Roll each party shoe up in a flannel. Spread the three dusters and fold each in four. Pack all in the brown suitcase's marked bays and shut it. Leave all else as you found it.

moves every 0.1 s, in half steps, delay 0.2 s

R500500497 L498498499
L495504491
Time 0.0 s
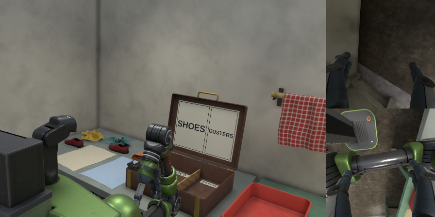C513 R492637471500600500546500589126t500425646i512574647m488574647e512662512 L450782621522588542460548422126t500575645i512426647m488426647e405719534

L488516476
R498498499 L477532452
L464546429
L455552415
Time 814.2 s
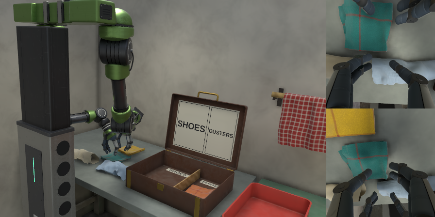C513 R446667673492599489581500441038t500472645i512527646m488527647e455601583 L431668652508599511581500441038t500528646i512473646m488473647e346605601

R517518511503504502500 L519518517503504502500
R517522511503504502500 L519522517503504502500
R515528509505504504500 L516526515506504502500
R515530507505504504500 L515530514506504502500
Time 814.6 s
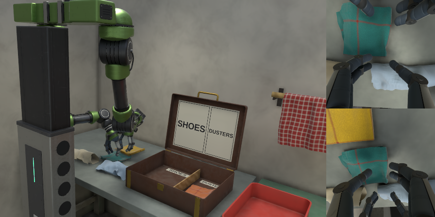C513 R449670675491599491579502439038t500472645i512527646m488527647e456600585 L434670655507599512579502439038t500528646i512473646m488473647e350605604

R514534505 L511534511505504504500
R509536505503502502500 L509536507503502502500
R504536501 L505536504
R503534500 L502534501
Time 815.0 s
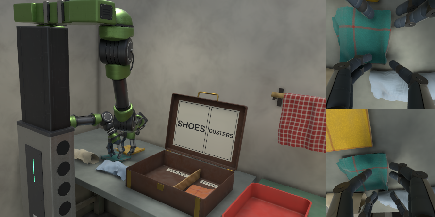C513 R451676677488599493578505438038t500472645i512527646m488527647e458599587 L436676658505599514578505437038t500528646i512473646m488473647e353606607

R501528498 L500530500
R498524499 L500526497
R500518497 L500518497
R500512497 L500510497
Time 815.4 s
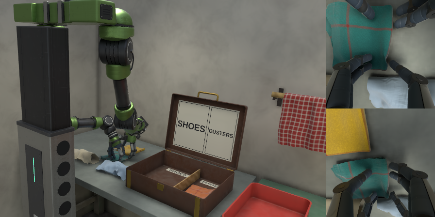C513 R452682677488599494578506437038t500472645i512527646m488527647e459598589 L437682659505599515578506438038t500528646i512473646m488473647e355606608

hold
hold
hold
hold
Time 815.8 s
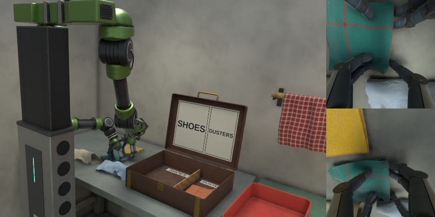C513 R452684677488599494578506437038t500472645i512527646m488527647e459597590 L437684658505599515578505438038t500528646i512473646m488473647e355606609

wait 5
R500502497 L500502500
L500504500
R500504497 L500506500
R500504497 L500506497
R500504497 L500506497
R498504499 L498506499
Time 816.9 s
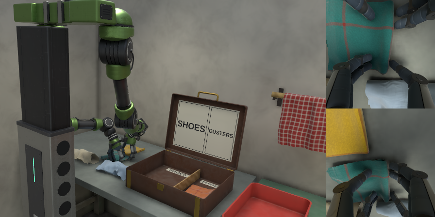C513 R452684677488599494578506437038t500472645i512527646m488527647e459597591 L437684659505599515578505438038t500528646i512473646m488473647e355606609

R498504499 L500506500
Ri500500501
hold
L498504499
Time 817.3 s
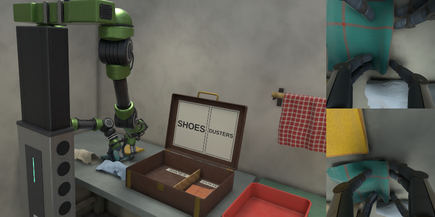C513 R452685677488599494578505437038t500472645i512527646m488527647e459597591 L437685659505599515578505438038t500528645i512473646m488473646e356606609

R500502497500500503500
hold
hold
hold
R498504499500500500500i500500501
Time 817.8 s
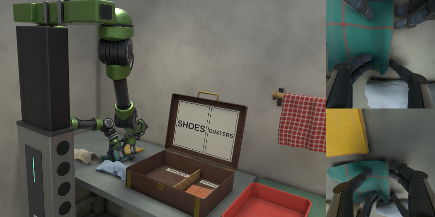C513 R452685677488599494578506437038t500472645i512527646m488527647e459597591 L437685659505599515578505438038t500528645i512473646m488473646e356606609

R498504499498500499500
hold
R498502499497500498500
hold
L498506499
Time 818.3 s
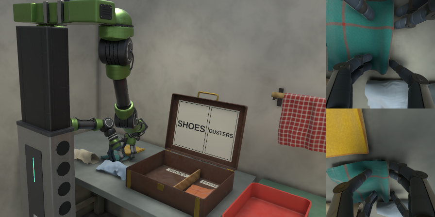C513 R452685677489599493578505437038t500472645i512527646m488527647e459597591 L437685659505599515578506438038t500528645i512473646m488473646e356606609

Lm500500501
R500504497 L498504499
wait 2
Rt500504500i500496500m500496500 Lt500496500i500504500m500504500
R498504499t500505500i500495500m500495500 L497504500t500495500m500505500
R496502499 Li500504500
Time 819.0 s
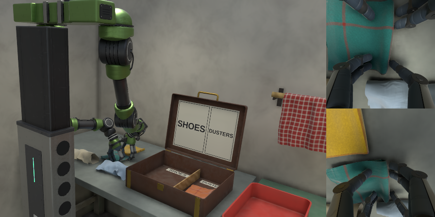C513 R452685677490599492578503437038t500472645i512527647m488527647e459596592 L437685659505599515578506438038t500528645i512473646m488473647e356606609

R493502502t500505500i500495500m500495500 L494504501t500495500i500504500m500505500
Rt500505500i500495500m500495500 L493504502t500495500i500504500m500505500
R493502502t500505500i500495500m500495500 L493504502t500495500i500504500
R492504501t500505500i500495500m500495500 L493504502t500495500i500504500m500504500
